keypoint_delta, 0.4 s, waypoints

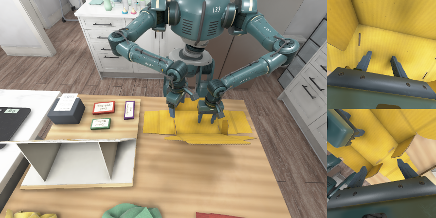R 74 548 461, 9 100 3, -51 7 -86, 87. L 227 645 458, 0 100 -9, -100 0 3, 55. Base. Camera 660, 1 77 64, 100 -2 0

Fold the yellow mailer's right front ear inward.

R497498493431506535525494458 L500514502496500502505500501 B500500500
